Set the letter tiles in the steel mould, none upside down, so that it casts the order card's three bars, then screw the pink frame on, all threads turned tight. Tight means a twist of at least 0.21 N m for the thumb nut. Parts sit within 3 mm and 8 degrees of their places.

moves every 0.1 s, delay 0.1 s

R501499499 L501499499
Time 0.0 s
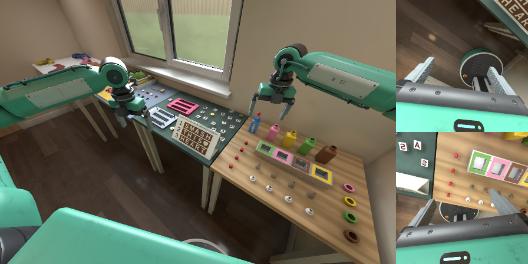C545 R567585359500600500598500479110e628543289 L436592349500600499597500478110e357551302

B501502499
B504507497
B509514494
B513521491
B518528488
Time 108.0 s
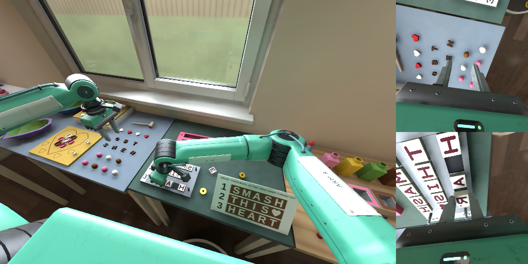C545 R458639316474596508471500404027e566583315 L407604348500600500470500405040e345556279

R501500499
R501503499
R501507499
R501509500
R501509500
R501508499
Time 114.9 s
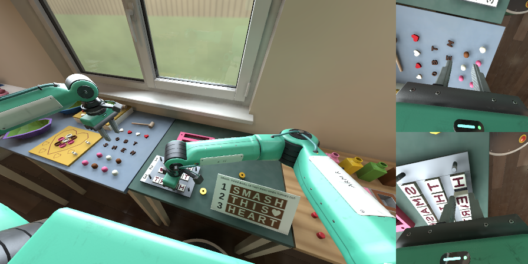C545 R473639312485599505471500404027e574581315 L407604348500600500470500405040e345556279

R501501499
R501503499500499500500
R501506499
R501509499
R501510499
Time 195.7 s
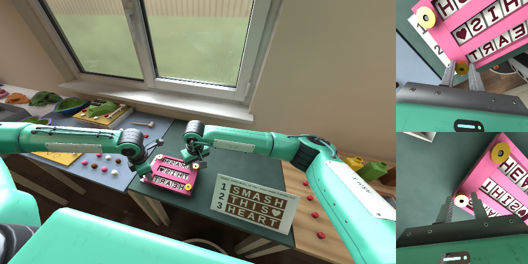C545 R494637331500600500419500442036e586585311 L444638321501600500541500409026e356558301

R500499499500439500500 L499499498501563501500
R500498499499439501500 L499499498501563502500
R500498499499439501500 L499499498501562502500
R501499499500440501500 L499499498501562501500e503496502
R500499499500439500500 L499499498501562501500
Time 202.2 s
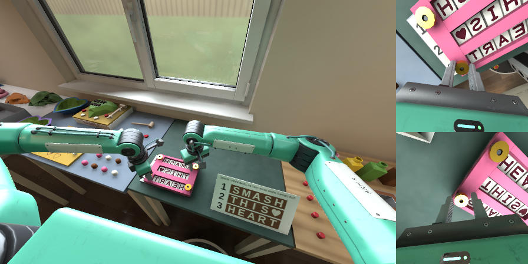C545 R494637331500600500417500444037e586585311 L444638321501600500540499408026e356559301

R501499499500441501500 L499499498501562502500
R500498499500441500500 L499499498501562501500
R500499499499440500500 L499499498501562501500e503495502
R500499499500440500500 L499499498501562501500
R501499499500440501500 L499499498501562501500
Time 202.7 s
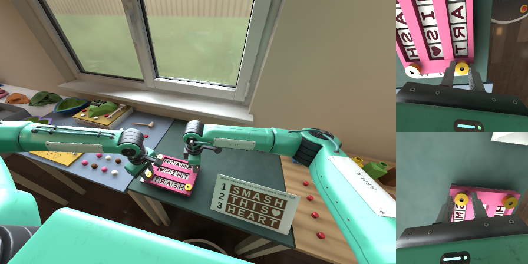C545 R494637331500600500509500400037e586578313 L444638321501600500437500422026e356557302

R501498499500440501500 L500499498501561501500
R500498499500440500500 L500499498501562501500e502494503
R500499498500440500500 L500499498501562501500
R501499499500441500500 L500499498500562501500
R501499499500441500500 L499499498500562502500
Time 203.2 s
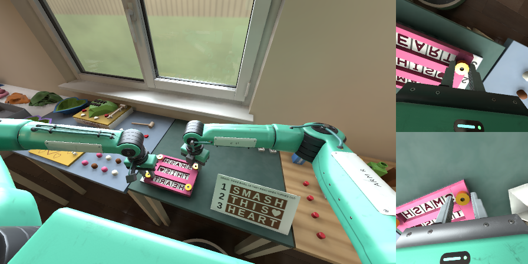C545 R494637331500600500592500461037e586574313 L444638321501600500402501519026e357555302

R500499499500453500500 L500499498501562502500e502497503
R500499498500475500500 L500499498501562501500
R501499499500493500480 L500499498500549501500
L500499498500526501500
hold
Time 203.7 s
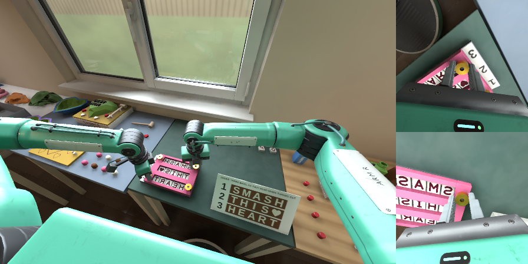C545 R495637331500600500599500513027e586571314 L444638321500600500459500591026e357554302

hold
L500499498500501500510
Le502495502
hold
hold
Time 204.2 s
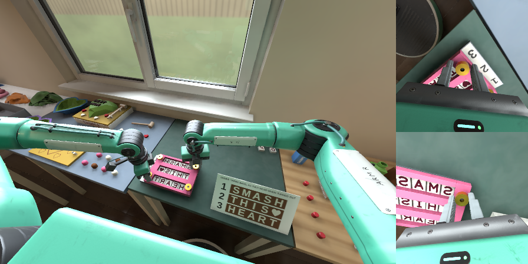C545 R495637331500600500599500513027e586572314 L444638321500600500463500593036e357554303

R499499499500513500500 L500499499500487500500
R499499499500536500500 L500499499500464500500
R499499499500553500500 L500499499500447500500
R499499499500560500500 L501499500500441500500
R499499499501561500500 L501499499500440500500e501501502
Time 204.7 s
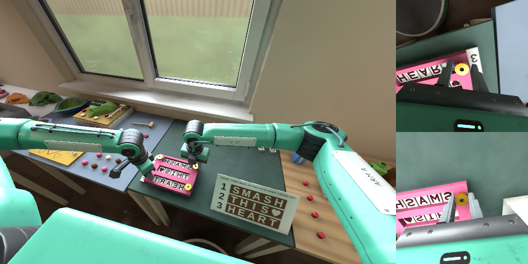C545 R495637331500600500592500461027e586573314 L443638321500600500420500560036e357555302

R500499499501561500500 L501499499500440500500
R500499499501561500500 L500499499500441500500
R500500498500561500500 L500499499500440499500
R500500498500560500500 L501499499500440499500e500501500
R500500498501560500500 L501499499500440500500
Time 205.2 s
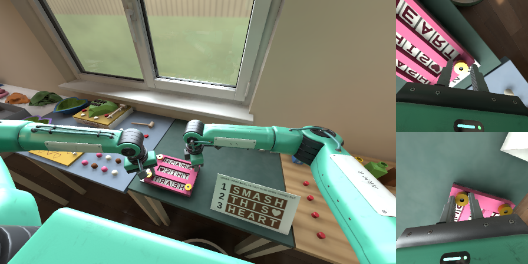C545 R495637331500600500509500400027e586577313 L444638321500600500409500459036e356557302

R500500498501560500500e499515497 L501499499500440500500
R500500498500560500500 L500499498500440500500
R500500498500560500500 L500498499500441500500
R500500498500560500500 L501499499500441500500e499501501
R500500497500560499500 L501499499500440499500
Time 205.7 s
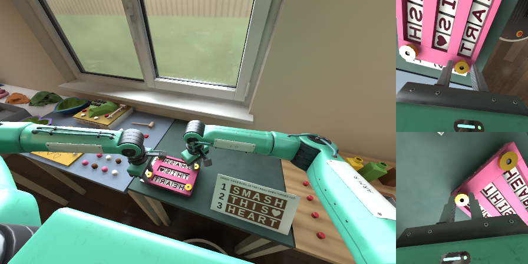C545 R495637331500600500417500444027e586583312 L444638321500600500492500400036e356558302

R500500497500560499500 L501499499500440499500
R500500497500560499500 L500499498500440499500e500502499
R500500497500560500500 L500499498500440500500
R500500497500560499500 L501499499500440500500
R499500497500560499500 L501499499500440499500e500502500
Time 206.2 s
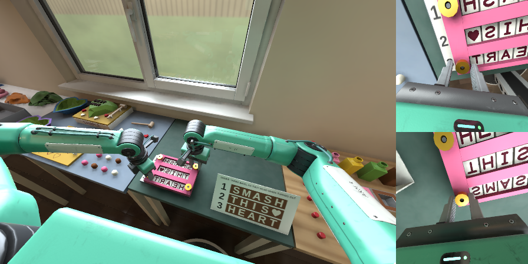C545 R495636331500600500411500546027e586590310 L444638321500600500584500446036e356559301

R499500497500560500500e494520494 L500499499500440499500
R499500497500560500500 L500499498500440499500
R499501497500548500500 L500499498500453500500
R499500497500525500500 L501499499500476500500
L501499499
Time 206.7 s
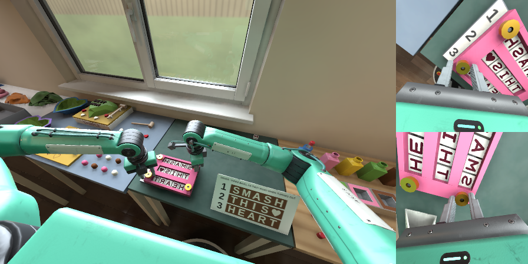C545 R495637331500600500486500599027e583598307 L443638321500600500593500536036e356561301

hold
hold
hold
R499500497500500501510 L501499499500500500480
hold
